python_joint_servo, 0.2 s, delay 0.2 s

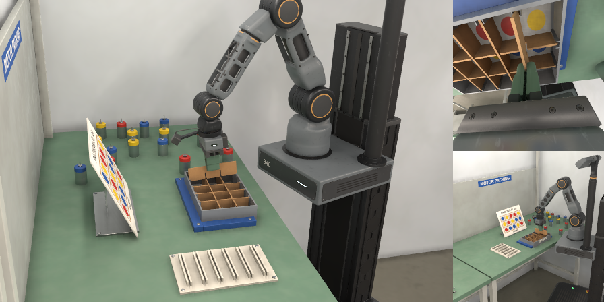R joints 8 19 128 2 39 9, 391 -44 87, -9 3 -100, -32 -95 0, 2. Torso joints 487. Base. Camera 1177 1202 770, -51 -76 -40, -84 54 3
arm.servo_j([0.142, 0.329, 2.229, 0.027, 0.674, 0.162])
arm.gripper.move(0.002)
torso.move(0.487)
base.move(0.000, 0.000, 0.000)

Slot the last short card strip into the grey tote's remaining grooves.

arm.servo_j([0.130, 0.340, 2.297, 0.003, 0.515, 0.194])
arm.gripper.move(0.000)
